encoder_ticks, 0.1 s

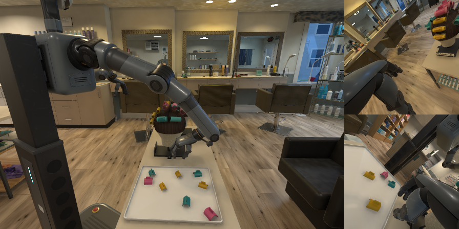R joints 26 72 -87 44 -30 88 2, 294 -497 96, 0 27 -96, -55 80 22, 32, tips 17 22 124, 26 71 125, 6 71 124, -13 40 67. L joints 24 47 -42 131 19 -88 62, 506 128 332, 0 0 -100, -100 0 0, 96, tips 17 13 122, 29 -106 123, 6 -107 125, -18 -107 121. Torso joints 780. Base. Camera -381 -857 568, 82 49 -30, 51 -86 -1
2339,2862,1056,2544,1701,3047,2072,32,17,22,124,26,71,125,6,71,124,-13,40,67,2316,2587,1566,3538,2270,1042,2757,96,17,13,122,29,-106,123,6,-107,125,-18,-107,121,780,0,0,2048

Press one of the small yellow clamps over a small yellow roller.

2375,2855,1024,2552,1616,3028,2064,33,17,21,124,25,71,124,6,71,124,-13,40,66,2316,2587,1566,3538,2270,1042,2757,96,17,13,122,29,-106,124,6,-107,125,-18,-107,121,780,0,0,2048
